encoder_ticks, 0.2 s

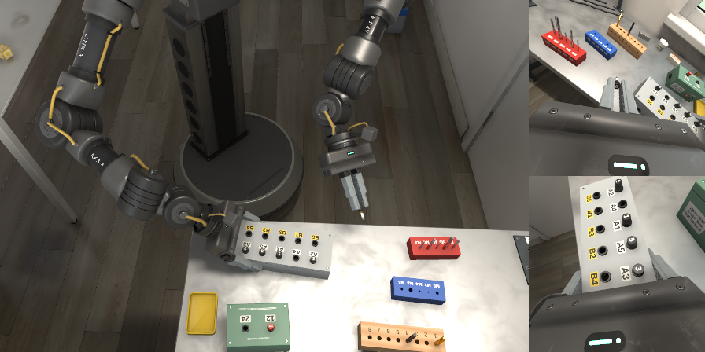R joints 16 51 -18 90 -48 -8 -134, 567 -384 22, 60 47 -65, 62 -78 0, 90. L joints 81 -14 -119 64 -20 -45 -40, 665 -183 104, 79 -36 -49, -33 -93 15, 11. Torso joints 758. Camera 868 -644 898, -41 38 -83, 68 74 0
2226,2627,1844,3074,1501,1962,523,90,2964,1888,699,2779,1819,1538,1588,11,758

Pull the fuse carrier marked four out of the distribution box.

2225,2626,1843,3075,1501,1961,522,80,2957,1892,661,2781,1892,1547,1473,0,757
